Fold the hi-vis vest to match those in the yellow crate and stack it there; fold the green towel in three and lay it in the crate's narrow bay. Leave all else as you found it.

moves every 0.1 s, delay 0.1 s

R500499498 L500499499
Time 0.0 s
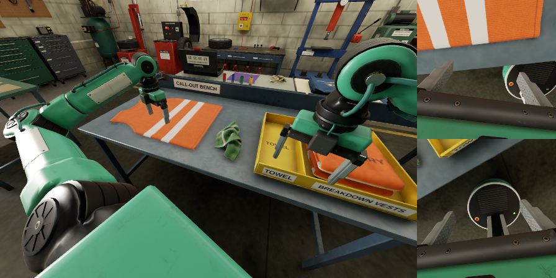C542 R559571302501600500578499438110e631527245 L446588383500600501578500438110e376565330 E538541

E492500
E470501
E439501
E405502
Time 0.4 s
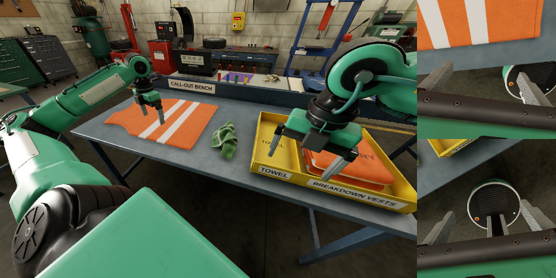C542 R554571305501600500582499443110e630527253 L437588380500600501582500443110e370565322 E535541

E377502
E358502
E350502
E353502
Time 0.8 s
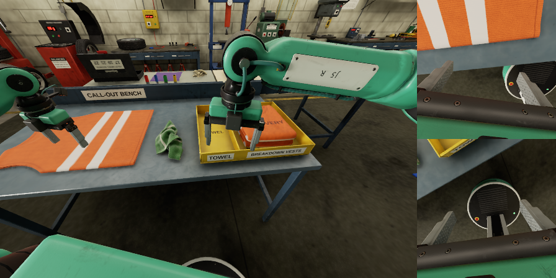C542 R510571320501600500600499490110e601527312 L371588329500600501599500490110e341564246 E506541

E370502
E396502
E432502
hold
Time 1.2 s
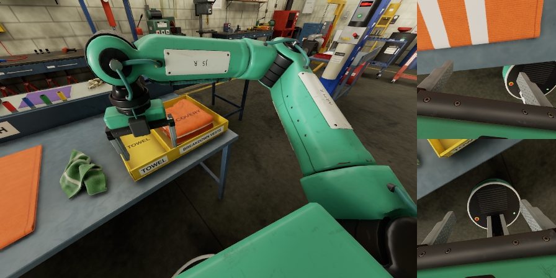C543 R461571311500600501590499543110e544526351 L338587247499600500591500542110e354564161 E475542

hold
hold
hold
hold
hold
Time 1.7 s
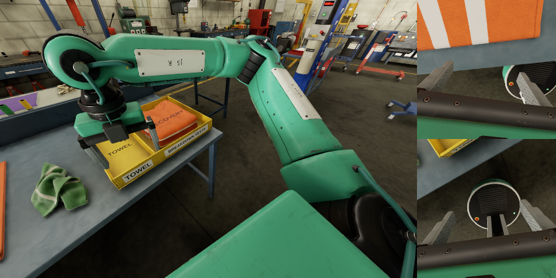C543 R454571308500600501587499550110e533526354 L337587234499600500587500550110e360564149 E470542

hold
E510504
E535516
E567531
E593544
E601547
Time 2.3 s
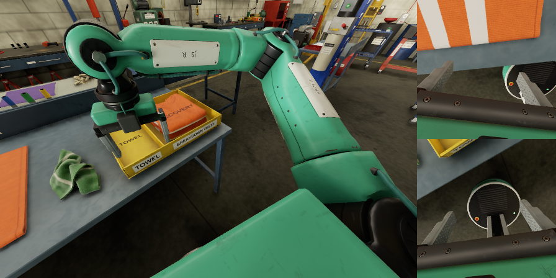C546 R464569313500600501592499540110e548525351 L339586253499600500592500540110e352563166 E477545

E586540
E556526
hold
hold
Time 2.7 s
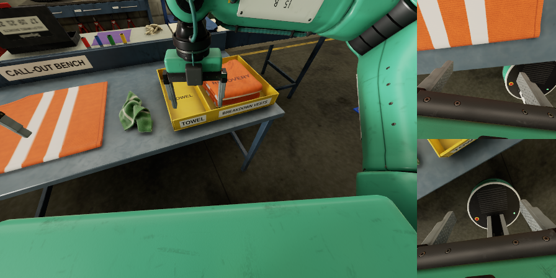C556 R497566323501600500600499504110e589522327 L359583313500600501600500503110e340559227 E498555

hold
hold
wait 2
R501499499 L501498499
R501495499e499496501 L501494499e500495501
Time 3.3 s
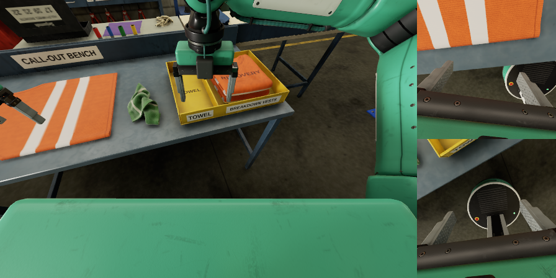C557 R501565324501600500600499500110e593521324 L362582318500600501600500499110e340559233 E500556

R501488499e499489501 L501487499e500487501
R501480499e499481501 L501479499e500479501
R501475499e499477500 L502474498e500476501
R501470499e499475499 L502470499e500475503
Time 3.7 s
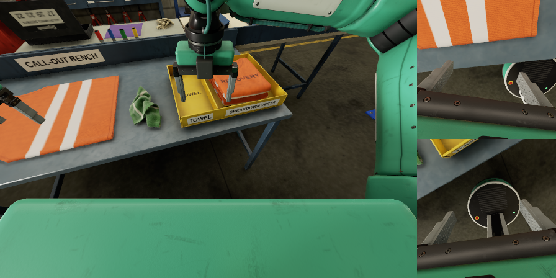C557 R501565324501600500600499500110e593523324 L362582318500600501600500499110e340560233 E500556

R501473499e499478500 L501473499e500477503
R501478499e499480501 L501477499e500478501
R501480499e499480501 L501479499e500478500
R501479499e499480501 L501478499e500478501
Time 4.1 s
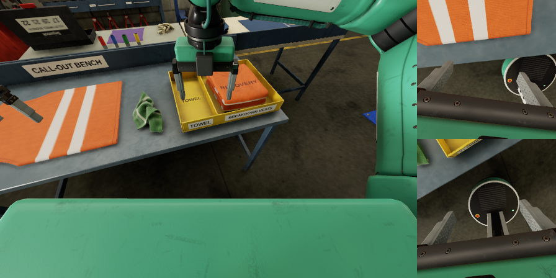C557 R501564324501600500600499500110e592522324 L362581318500600501600500499110e340560234 E500556

R501477499e499479500 L501476499e500478501
R501479499e499480500 L501478499e500479501
R501482499e499482501 L501482499e500481500
R501488499e500486502 L501488499e500483499
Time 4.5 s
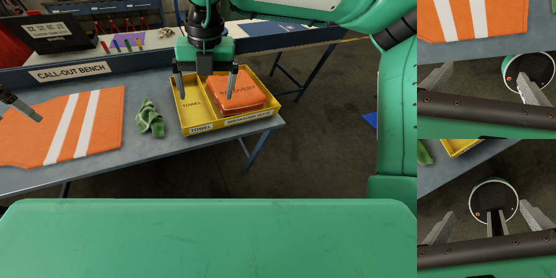C557 R501564324501600500600499500110e592521324 L362580318500600501600500499110e340559234 E500556

L501494499
hold
hold
hold
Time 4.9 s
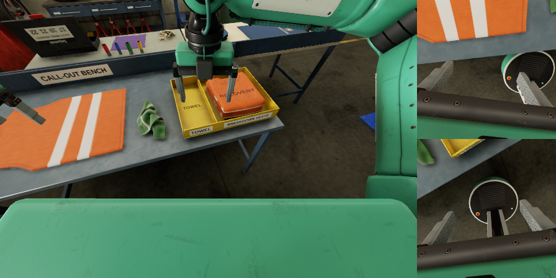C557 R501566324501600500600499500110e592521324 L362582318500600500600500499110e340559233 E500556

hold
B500500502
B500500513
B500500530
L500499498 B500500547
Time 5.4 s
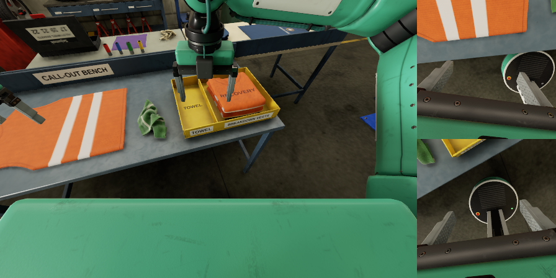C557 R501565324501600500600499500110e592521324 L362582318500600500600500499110e339559233 E500556

B500500557
B500500563
B500500564
B500500556
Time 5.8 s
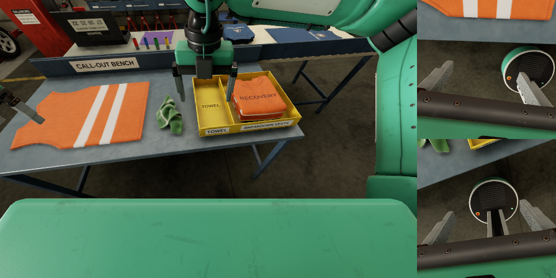C557 R501565324501600500600499500110e592521324 L362582318500600500600500500110e340559233 E500556

B500500543
B500500525
B500501509
B502506500
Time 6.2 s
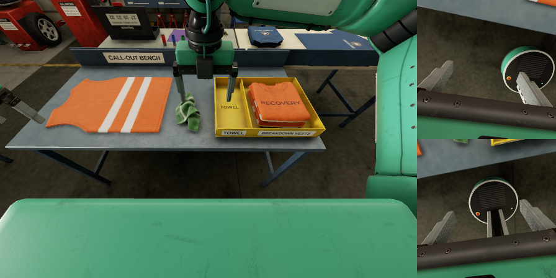C557 R501565324501600500600499500110e593521324 L362582318500600501600500499110e340559233 E500556

R502499499 B504513499
B506520500
B508527500
B510534500
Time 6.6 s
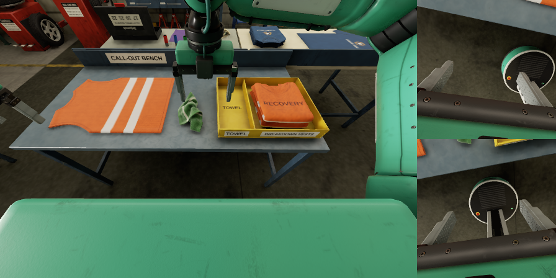C557 R500565324500600500600500500110e591521324 L362582318499600501600501499110e339559233 E500556

B512540500
B514546500
B515551500
B516555500
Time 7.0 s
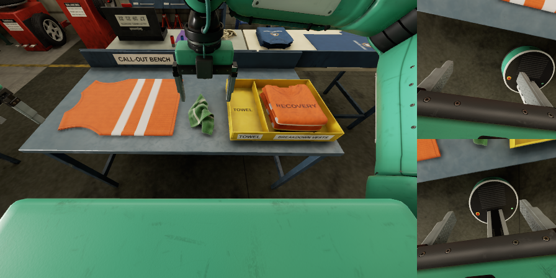C557 R500565324500600500600500500110e592521325 L362582318500600501600500499110e339559233 E500556

B518560501
B519564501
B519566500
B520568500
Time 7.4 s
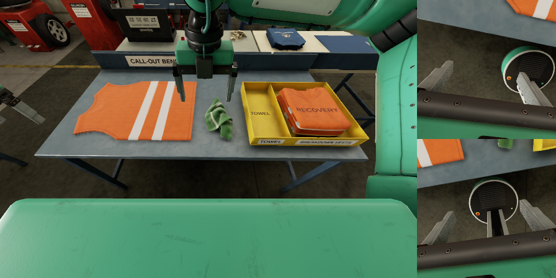C557 R500565324501600500600499500110e592521324 L362582318500600501600500499110e339559233 E500556

B521569501
B521570501
B521570500
B521570500
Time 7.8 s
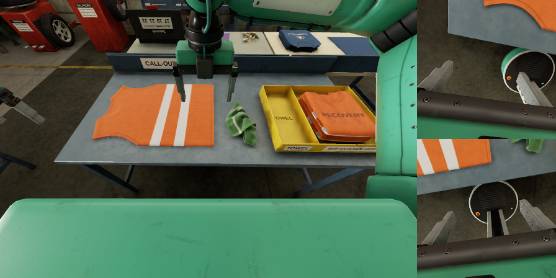C557 R501565324501600500600499500110e593521324 L362582318500600501600500499110e340559233 E500556

B520567501
B519565501
B518562500
B517558500
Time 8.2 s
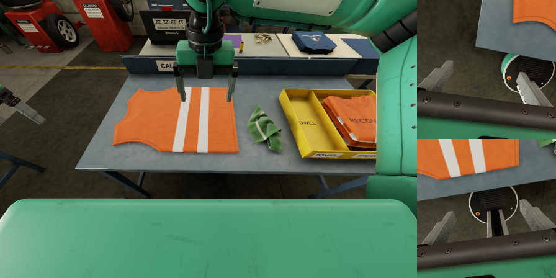C557 R501565324501600500600499500110e593521324 L362582318500600501600500499110e340559233 E500556

B516554500
B515548500
B513543500
B511536501
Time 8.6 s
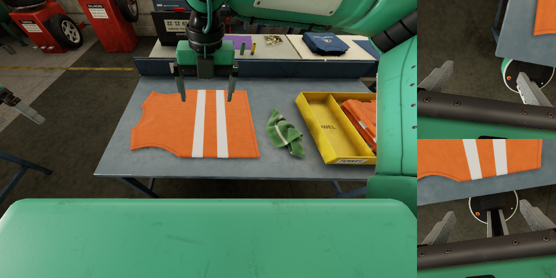C557 R501565324501600500600499500110e594521324 L362582318500600501600500499110e341559233 E500556

R502499498 B509530501
B507523500
B504516500
B502509500
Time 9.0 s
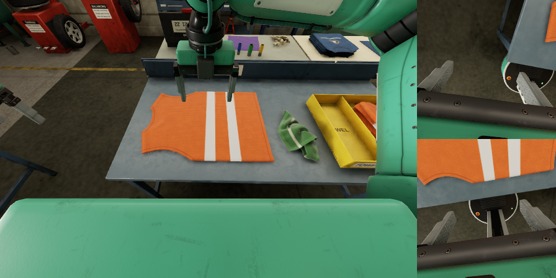C557 R501565323501600500600499500110e594521324 L363582318500600501600500499110e341559233 E500556

hold
hold
hold
hold
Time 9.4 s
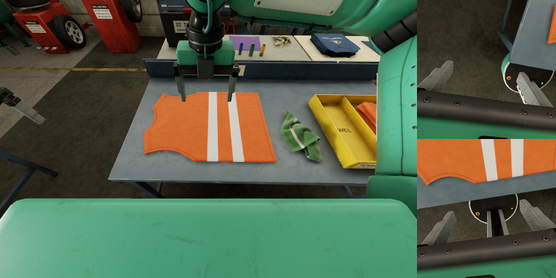C557 R501565324501600500600499500110e593521324 L362582318500600501600500499110e340559233 E500556

hold
hold
hold
hold
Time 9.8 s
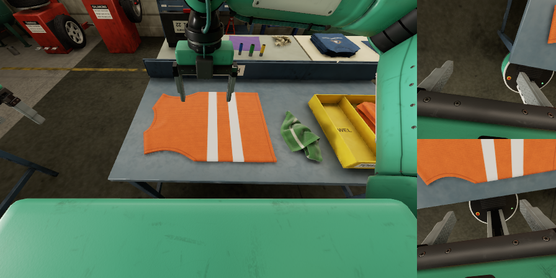C557 R501565324501600500600499500110e593521324 L362582318500600500600500499110e340559233 E500556

B503500500
B514500499
B528500498
B539500497
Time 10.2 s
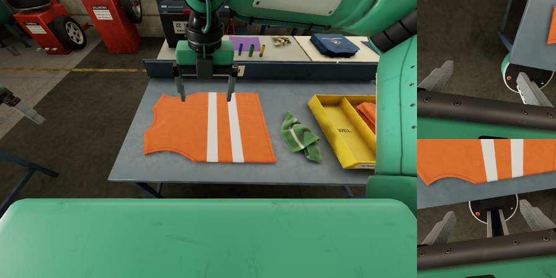C557 R501565324501600501600499500110e593521326 L362582319500600501600500499110e340559235 E500556

B542500496
B538500497
B526500498
hold
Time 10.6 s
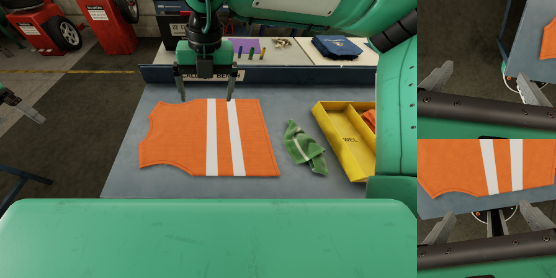C557 R501566324501600500600499500110e593521323 L362582318500600500600500499110e340559232 E500556

hold
hold
hold
hold
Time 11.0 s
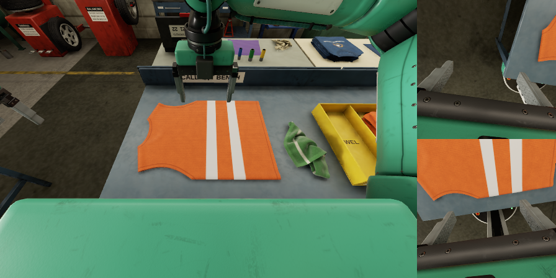C557 R501565323501600501600499500110e593521325 L362581318500600501600500500110e340559233 E500556

hold
hold
hold
hold
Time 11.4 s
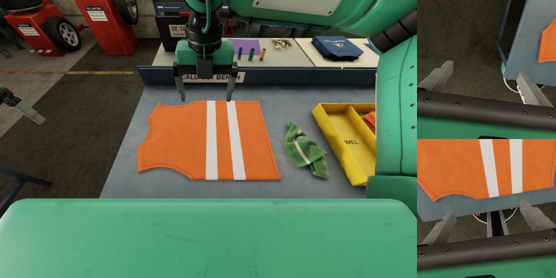C557 R501566324501600500600499500110e593521324 L362582318500600500600500499110e340559233 E500556

hold
hold
hold
L501499498
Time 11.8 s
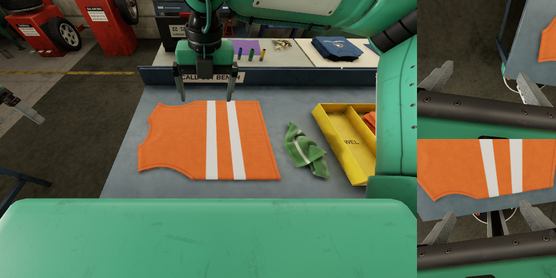C557 R501565324501600500600499500110e593521324 L362582318500600501600500499110e340559233 E500556

L501500498
L500501498500500499500
L500502498
L500502497500501499500
